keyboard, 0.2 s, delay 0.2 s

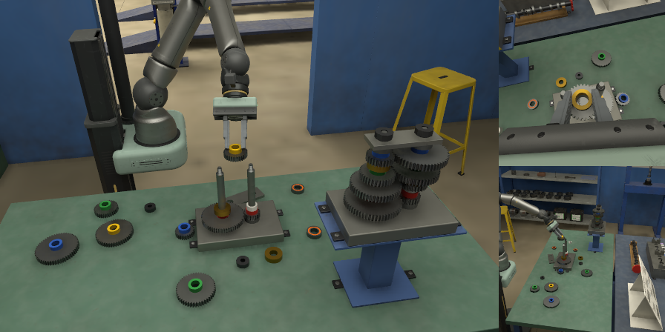R -48 543 925, -1 71 -70, -100 0 1, 30. Base. Camera 797, -1 55 84, 100 2 0

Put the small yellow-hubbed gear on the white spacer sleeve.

> d9 f1 s6 x29
